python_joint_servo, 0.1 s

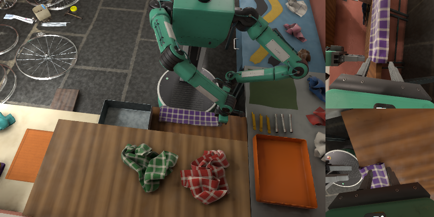R joints 101 -16 -126 69 -63 59 -15, 559 181 51, 1 1 -100, 100 -2 1, 43. L joints 58 56 -124 130 -50 -71 23, 436 184 4, 90 -32 -29, -27 10 -96, 54. Torso joints 581. Base. Camera 1162 -67 1277, -46 -7 -88, -13 99 -1
right.servo_j([1.762, -0.272, -2.197, 1.205, -1.107, 1.024, -0.265])
right.gripper.move(0.043)
left.servo_j([1.015, 0.973, -2.163, 2.274, -0.867, -1.237, 0.396])
left.gripper.move(0.054)
torso.move(0.581)
base.move(0.000, 0.000, 0.000)

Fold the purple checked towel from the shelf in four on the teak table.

right.servo_j([1.759, -0.273, -2.198, 1.203, -1.108, 1.023, -0.266])
